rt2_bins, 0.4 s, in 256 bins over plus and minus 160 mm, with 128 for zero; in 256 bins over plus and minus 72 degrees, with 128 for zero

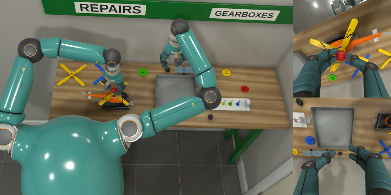R 424 -441 201, 0 0 -100, 0 100 0, 33, tips 0 -26 145, 12 25 146, -12 25 146. L 348 -171 122, 1 -1 -100, 49 87 0, 17, tips 0 17 145, 12 -17 146, -12 -18 146. Base. Camera -440 -170 1342, 51 -10 -85, -9 -99 7

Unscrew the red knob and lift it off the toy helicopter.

0 128 128 128 128 128 128 187 128 128 128 128 128 128 128 128 128 128 128 128 128 128 112 209 128 151 138 128 110 134 128 109 135 128 128 128
